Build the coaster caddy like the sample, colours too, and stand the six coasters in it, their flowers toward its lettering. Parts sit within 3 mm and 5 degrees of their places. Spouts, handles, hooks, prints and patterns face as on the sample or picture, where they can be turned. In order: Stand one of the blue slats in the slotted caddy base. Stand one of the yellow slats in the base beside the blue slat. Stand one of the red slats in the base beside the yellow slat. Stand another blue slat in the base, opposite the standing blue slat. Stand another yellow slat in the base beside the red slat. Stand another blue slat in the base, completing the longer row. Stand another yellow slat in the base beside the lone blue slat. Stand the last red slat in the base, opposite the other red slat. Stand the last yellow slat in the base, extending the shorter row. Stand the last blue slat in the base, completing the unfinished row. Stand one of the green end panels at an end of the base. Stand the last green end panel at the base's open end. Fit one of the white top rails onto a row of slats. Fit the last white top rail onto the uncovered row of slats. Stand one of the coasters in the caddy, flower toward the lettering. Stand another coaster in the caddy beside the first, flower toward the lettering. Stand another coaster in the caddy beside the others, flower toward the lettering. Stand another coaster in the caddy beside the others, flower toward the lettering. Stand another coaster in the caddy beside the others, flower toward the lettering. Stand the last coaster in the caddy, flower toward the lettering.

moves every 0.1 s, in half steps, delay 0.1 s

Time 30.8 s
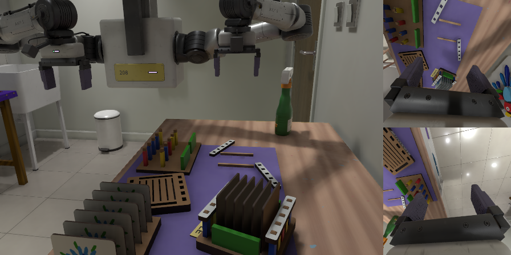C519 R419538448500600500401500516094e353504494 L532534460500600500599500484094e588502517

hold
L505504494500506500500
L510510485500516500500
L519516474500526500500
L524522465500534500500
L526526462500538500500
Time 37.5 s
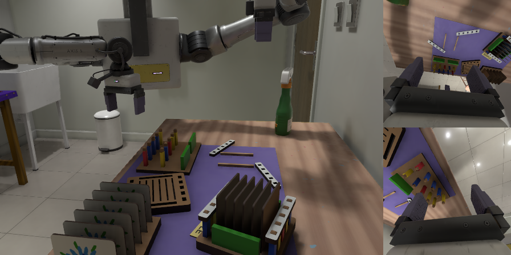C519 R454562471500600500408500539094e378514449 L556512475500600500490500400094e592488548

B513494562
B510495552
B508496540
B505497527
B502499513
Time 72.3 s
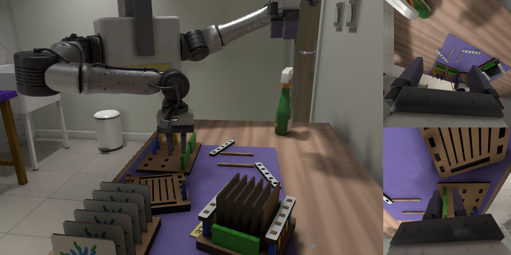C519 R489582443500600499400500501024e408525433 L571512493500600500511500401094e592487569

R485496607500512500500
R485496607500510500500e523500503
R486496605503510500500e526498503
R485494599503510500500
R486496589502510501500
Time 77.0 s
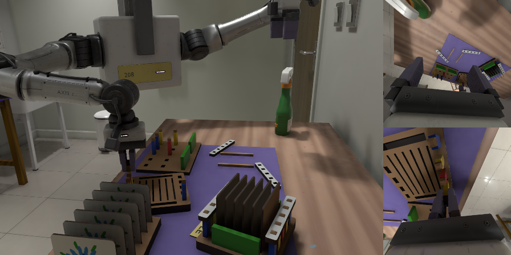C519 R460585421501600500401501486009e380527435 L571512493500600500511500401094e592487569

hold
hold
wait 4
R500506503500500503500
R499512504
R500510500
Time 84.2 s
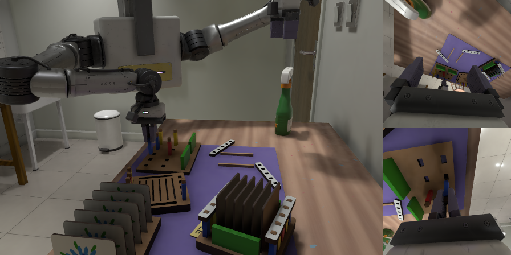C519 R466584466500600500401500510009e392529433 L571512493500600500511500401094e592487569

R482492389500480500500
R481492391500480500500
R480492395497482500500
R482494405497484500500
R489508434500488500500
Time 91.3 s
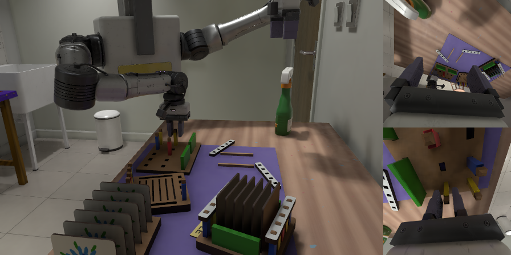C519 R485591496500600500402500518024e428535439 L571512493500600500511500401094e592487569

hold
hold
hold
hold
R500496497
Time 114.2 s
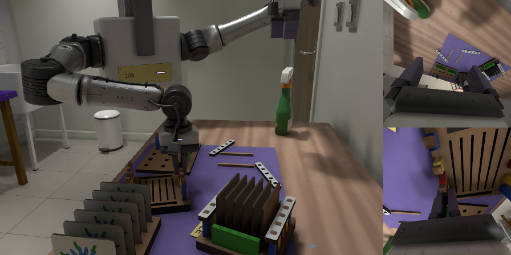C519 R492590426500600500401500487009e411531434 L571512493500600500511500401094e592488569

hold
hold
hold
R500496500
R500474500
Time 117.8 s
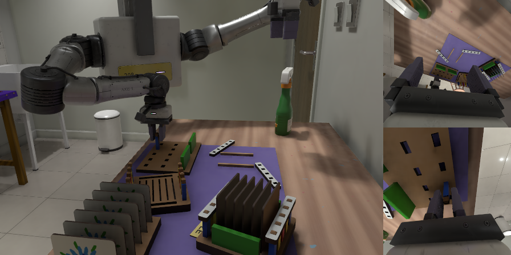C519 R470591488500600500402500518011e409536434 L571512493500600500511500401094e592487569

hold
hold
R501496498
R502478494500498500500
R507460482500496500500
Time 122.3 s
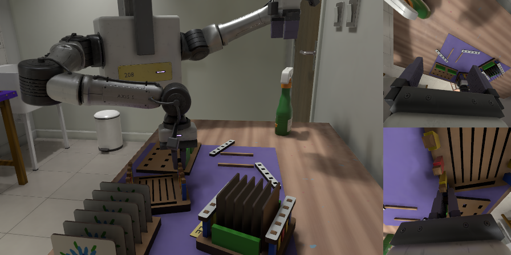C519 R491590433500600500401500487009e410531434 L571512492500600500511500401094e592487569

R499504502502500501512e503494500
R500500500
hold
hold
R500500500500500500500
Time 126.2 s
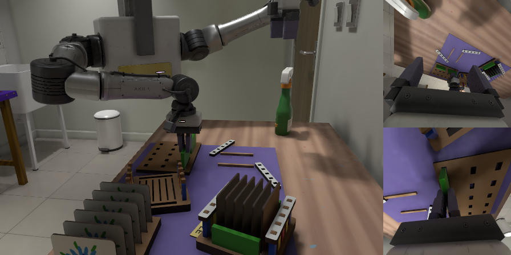C519 R494587456500600500401500515008e416530435 L571512493500600500511500401094e592487569

R500442497500466500500
R498442490502462501500e497460497
R495450478502462501500
R491462461500462500500
R488478449500462500500
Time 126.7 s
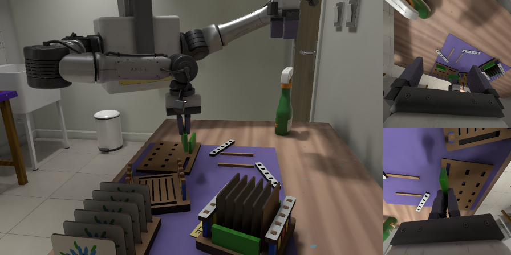C519 R493572452500600500402500480008e414521434 L571512493500600500511500401094e592487569

R486490444500462500500
R486496442500462500500
R486496442500462500500
R486496442500462500500
R486496442498462499500
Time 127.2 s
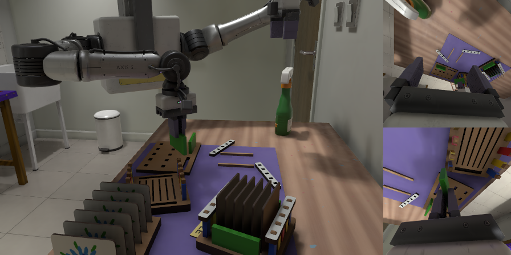C519 R490570438500600501413500450008e409520433 L571512493500600500511500401094e592487569

R486498442498462499500
R485498443500462500500
R485496443500462500500e493492499
R486496442500462500500
R486496442498462499500
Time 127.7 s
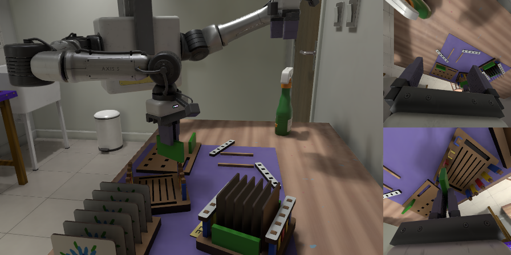C519 R485569422500600501438501422008e404519433 L571512493500600500511500401094e592488569

R487496443498462499500
R486496444499462502500
R486496442499462502500
R486500442500462500500
R486508444500462500500
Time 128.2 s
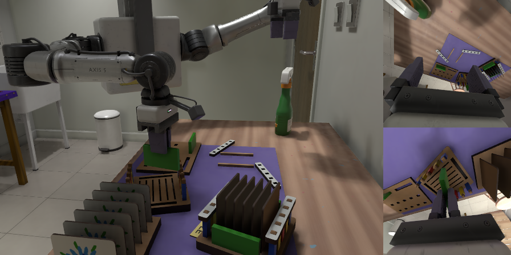C519 R481568406500600501468501405008e404520433 L571512493500600500511500401094e592487569

R489522454500462500500
R493538468498462499500
R495552481498462499500e502520501
R498556493500462500500
R501554498500468500500
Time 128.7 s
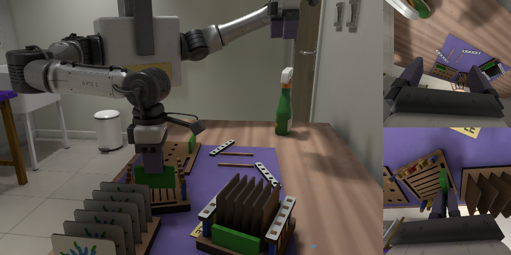C519 R479578399500600501502501400008e406525433 L571512493500600500511500401094e592487569

R500544500500478500500
R498530499500486500500
hold
R500502500
hold
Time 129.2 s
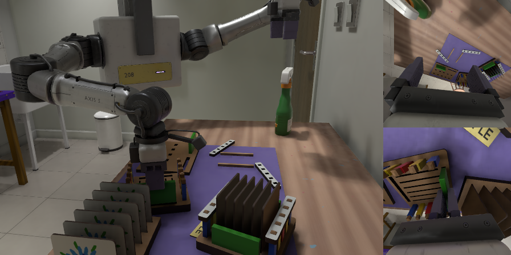C519 R479585399500600501514501401008e406528433 L571512493500600500511500401094e592487569

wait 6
R500506500
R499512502
R500512500
R500506497
R500512500
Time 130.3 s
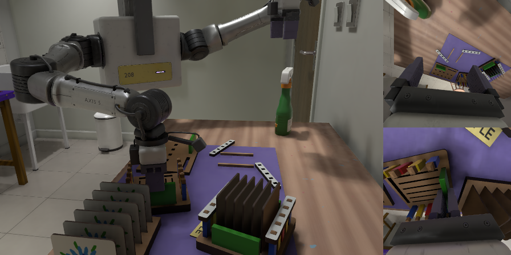C519 R479586399500600501514501401008e406529433 L571512493500600500511500401094e592487569

R496520505
hold
hold
R496516505
hold
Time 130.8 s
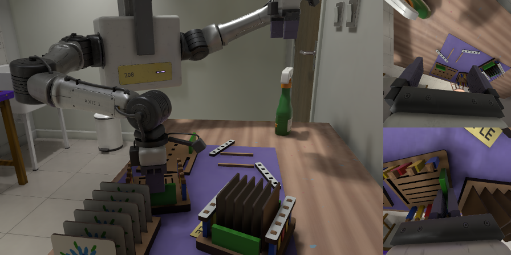C519 R479587399500600500514500401008e406530433 L571512492500600500511500401094e592487569

R496520505
R495534506
R494550508502500504500
R493556512
R491560514502500504500
R490552515503500503500
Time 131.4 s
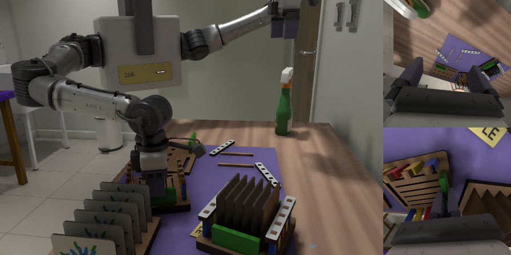C519 R479590399500600500514500401008e406531434 L571512492500600500511500401094e592487569

hold
R490552515
hold
R491548514
R494528508502500501500e506504499
R499506502500500500512
R499502502
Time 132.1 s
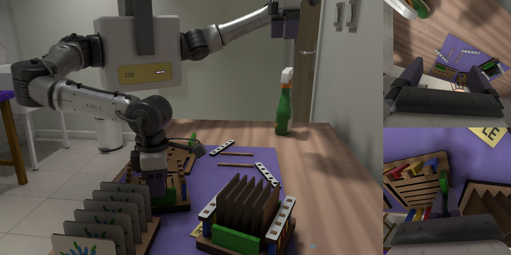C519 R479590399500600500514500401008e406531433 L571512492500600500511500401094e592487569

hold
R500500500
hold
hold
R500498500
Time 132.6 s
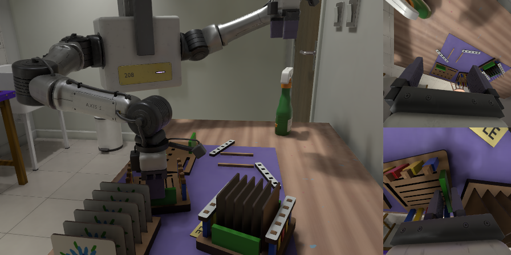C519 R479590399500600500514500401020e406531433 L571512493500600500511500401094e592487569

R500480500500504500500
R502458504498510499500
R505452519498520499503
R506460536500532500500
R511478553502536501500
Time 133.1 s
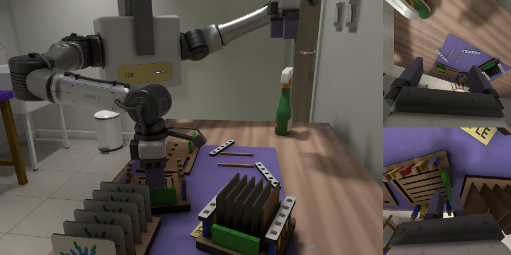C519 R480583400500600500506500400020e405527433 L571512493500600500511500401094e592487569

R514492561502538501500
R516500565500538500500e494496501
R515502564500538500500e497494500
R515502564500538500500
R512502564502538501500
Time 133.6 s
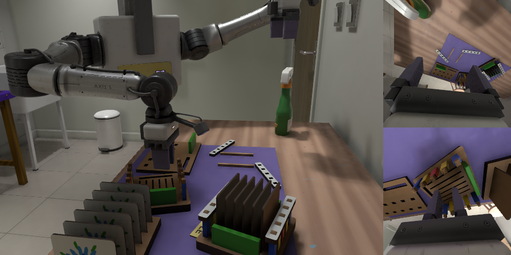C519 R484580417500600500469500405023e404525433 L571512493500600500511500401094e592487569

R513500565500538500500
R515502564500538500500
R515502564501538498500
R515500564503538500500
R515500564502538501500e522498502
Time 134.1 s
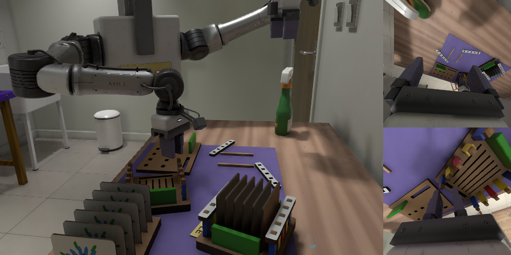C519 R488580434500600500439500421023e406527433 L571512493500600500511500401094e592487569

R515500564500538500500
R515500564500538500500
R513502565500538500500
R515502564500538500500
R515500564500538500500
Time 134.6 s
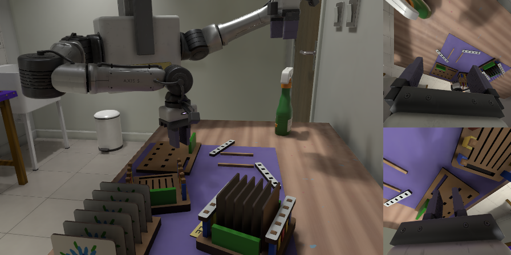C519 R492580451500600499416500446023e413527434 L571512493500600500511500401094e592487569

R513500563500538500500
R515500564501538498500
R515502564501538498500e535500508
R515502564500538500500e536504509
R515500564502538501500e538504511
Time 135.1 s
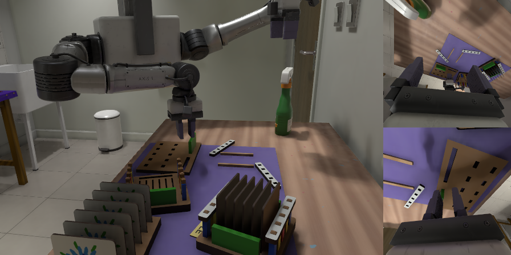C519 R495580466500600500403500475023e420528435 L571512493500600500511500401094e592487569

R515500564502538501500e541506513
R513506563500536500500
R511512556500534500500
R508520538500528500500
R503524518500520500500
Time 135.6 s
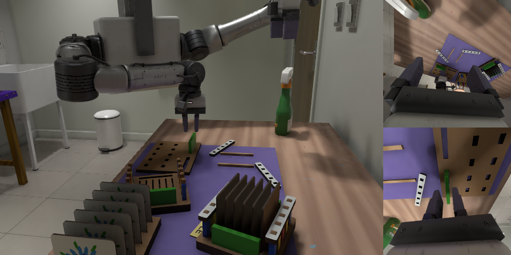C519 R499582482500600500400500508023e430531439 L571512493500600500511500401094e592487569

R501518506500510500500
hold
hold
hold
hold
R500512500
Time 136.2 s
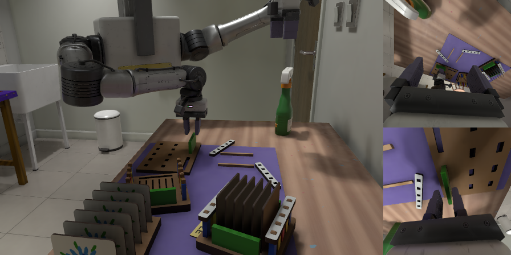C519 R499585485500600500402500517023e432533440 L571512493500600500511500401094e592487569

R500524500
R499530502501502498500
R499526502
R500516500500500500500
hold
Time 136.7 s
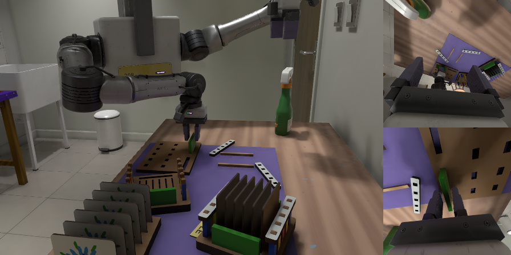C519 R499591485500600500402500518023e431537440 L571512493500600500511500401094e592487569

hold
R498500499500500500477
hold
R500500500
hold
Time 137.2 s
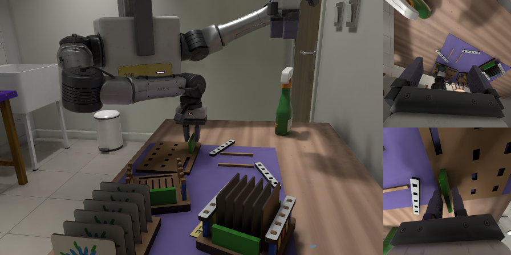C519 R499591485500600500402500518022e431537440 L571512493500600500511500401094e592487569

hold
hold
hold
hold
R500496500
R498480499500496500500
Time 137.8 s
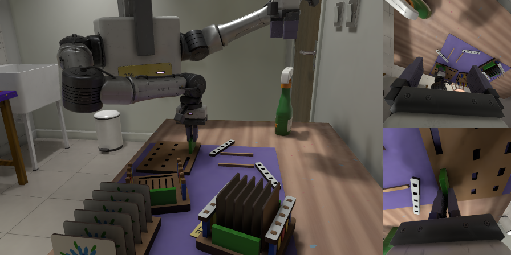C519 R499591485500600500402500518008e431537440 L571512493500600500511500401094e592487569

R497466495500490500500
R493470484500478500500
R487482471500468500500
R484490463500464500500
R482496462500464500500
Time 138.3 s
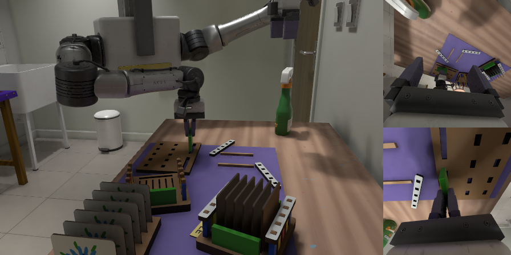C519 R497585480500600500400500497008e427533438 L571512493500600500511500401094e592487569

R482498462500462500500
R483498460500462500500e468486489
R483498460500462500500e468482489
R483498460500462500500
R482498462500462500500
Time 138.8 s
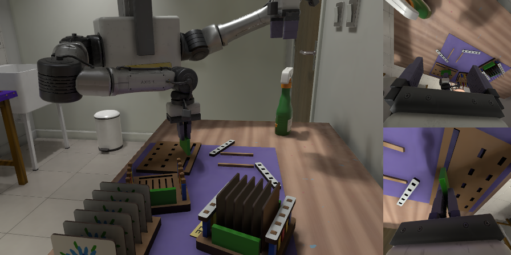C519 R493584470500600500406500466008e420530436 L571512493500600500511500401094e592487569

R482496462500462500500
R482496462499462502500
R483496460499462502500
R483498460498462499500
R483498460498462499500
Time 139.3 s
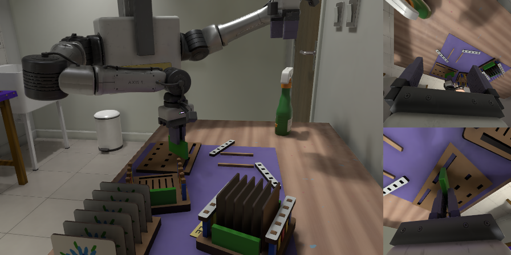C519 R488583459500600500425500433008e411528434 L571512493500600500511500401094e592487569

R482498462500464500500
R482496462500464500500
R483496460500462500500
R483498460500462500500
R482498462500462500500
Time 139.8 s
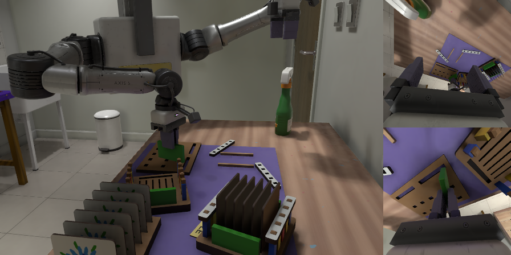C519 R483583450500600500449500414008e405526433 L571512493500600500511500401094e592487569

R482498462500462500500e476490498
R482496462500462500500e476486498
R483496460500462500500
R483498460499462502500
R482498462499462502500
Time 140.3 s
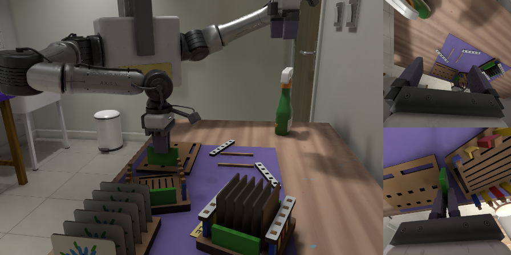C519 R479582440500600500481500402008e398524433 L571512493500600500511500401094e592487569

R482500462500462500500
R482504465500464500500
R489514475500472500500
R495520488500482500500
R498516496500492500500
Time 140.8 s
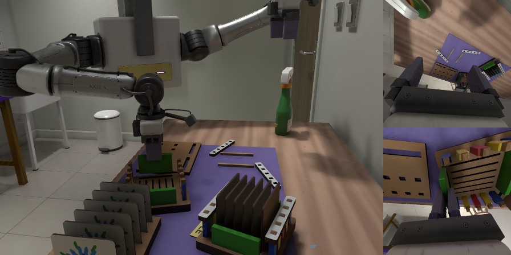C519 R475584432500600500512500401008e394525433 L571512493500600500511500401094e592487569

hold
hold
hold
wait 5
R500506500500498500500
R497512500
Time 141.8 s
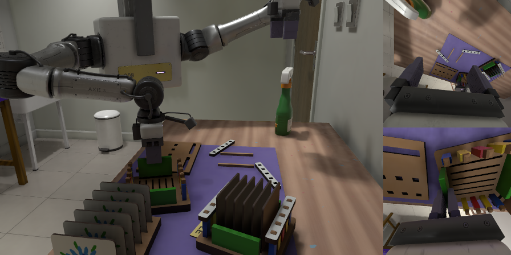C519 R474585432500600500513500401008e394526433 L571512493500600500511500401094e592487569

R498510499
R498506496
R498510499
R497518503
hold
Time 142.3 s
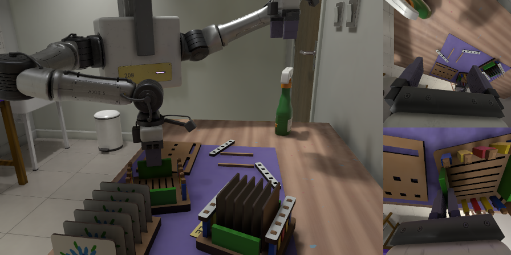C519 R474587432500600500514500401008e394527433 L571512492500600500511500401094e592487569

R496516505
hold
hold
R495530506503500503500
R494544508
R492550509e504516501
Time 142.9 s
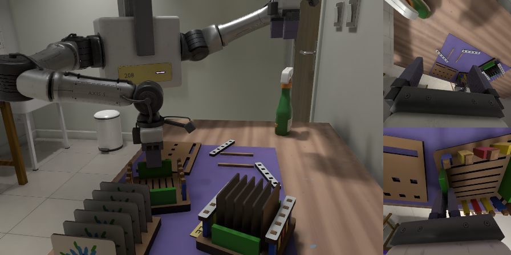C519 R474588432500600500514500401008e394528433 L571512492500600500511500401094e592487569

R491554511502500504500e504516501
R490548512e506522502
Re503524503
hold
hold
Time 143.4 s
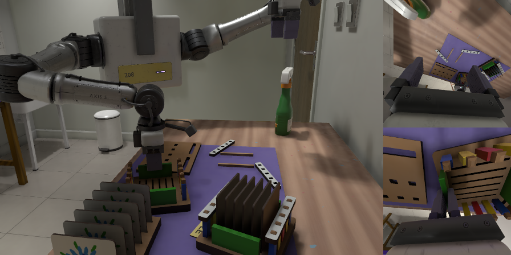C519 R474590432500600500514500401008e394528433 L571512492500600500511500401094e592487569

R495522506502500501500
R499504502500500500512
R500502500
hold
R500500500
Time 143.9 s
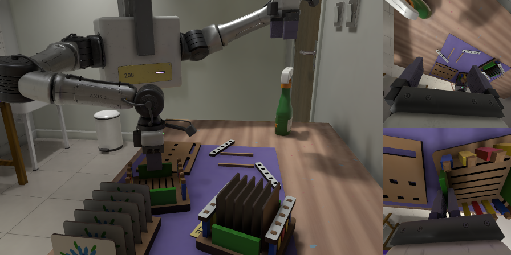C519 R474590432500600500514500401008e394528433 L571512493500600500511500401094e592487569

hold
hold
R500498500
R500482500500504500500
R503464503500510500509
R511470515500522500500
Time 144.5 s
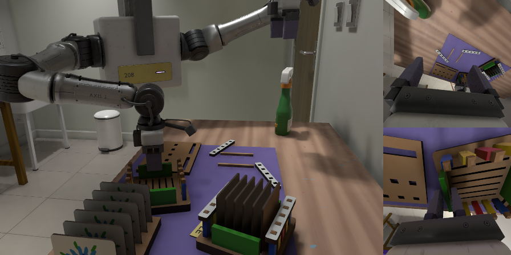C519 R474589432500600500513500401020e394528433 L571512493500600500511500401094e592487569

R522488526500532500500e524490499
R529502534500536500500
R532502534500538500500
R530504533500538500500
R529504534500538500500
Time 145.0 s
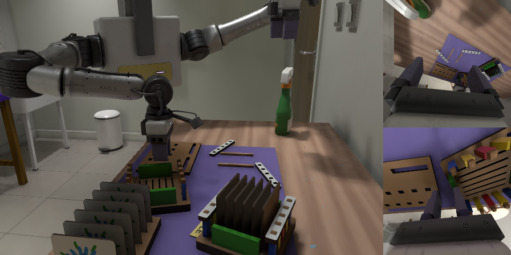C519 R480585438500600500486500401029e399526433 L571512493500600500511500401094e592487569

R529506534500538500500
R529506534501538498500
R529506534501538498500
R529504534500538500500
R529504534500538500500
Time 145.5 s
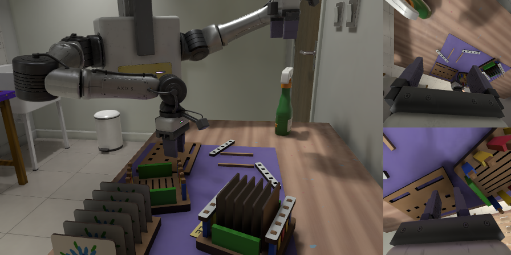C519 R488586447500600500453500412029e408528433 L571512493500600500511500401094e592487569

R530504533500538500500e536504506
R530506533500538500500e536500506
R529506534500538500500
R527506533500538500500
R529504534500538500500
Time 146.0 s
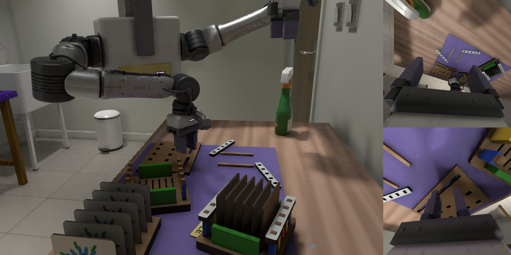C519 R496587456500600500423500436029e419530435 L571512493500600500511500401094e592487569

R530504533500538500500
R530504533500538500500
R529504534500538500500
R529504534500538500500
R529504534500538500500
